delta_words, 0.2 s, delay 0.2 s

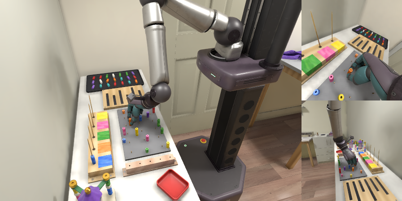R -97 584 651, -30 94 -17, -48 0 88, 2, tips 15 33 124, 16 58 126, 6 44 74, -10 40 66, -21 39 60. Base. Camera 611, -1 59 81, 100 1 0

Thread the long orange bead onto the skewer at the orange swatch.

R up 6 near 1 close 2t501508497i501493498m500500495r500500495l501500496 B500500500
